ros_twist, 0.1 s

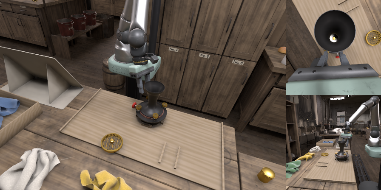R 412 274 149, 15 27 -95, 92 -38 3, 36. Camera 1011 461 610, -74 -24 -62, -36 93 6

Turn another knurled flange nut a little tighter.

twist: {linear: {x: 0.098, y: -0.025, z: -0.026}, angular: {x: -0.02, y: 0.20, z: 1.53}}
gripper: {position: 0.036}
